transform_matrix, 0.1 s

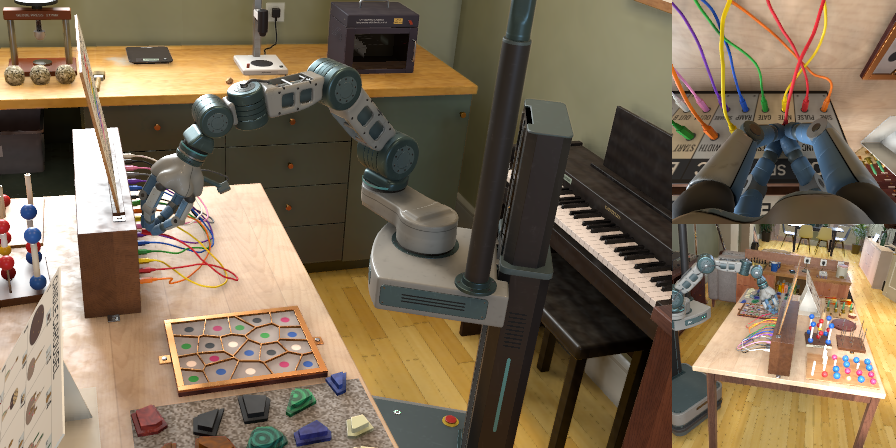R 616 275 147, 43 22 -88, 23 91 34, 0, tips 0 -10 159, 13 0 159, 0 5 156, -11 0 159. Base. Camera 37 1670 925, 12 -88 -45, -98 -17 7
matrix: -0.875 0.230 0.425 0.616 0.347 0.912 0.220 0.275 -0.337 0.340 -0.878 0.147; gripper: 0.000; thumb: 0.000 -0.010 0.159; index: 0.013 0.000 0.159; middle: 0.000 0.005 0.156; ring: -0.011 0.000 0.159
base: 0.000 0.000 0.000

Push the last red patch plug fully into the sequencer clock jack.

matrix: -0.873 0.230 0.429 0.586 0.349 0.911 0.221 0.259 -0.340 0.343 -0.876 0.157; thumb: 0.000 0.015 0.143; index: -0.021 0.000 0.135; middle: 0.000 -0.022 0.135; ring: 0.023 0.000 0.134
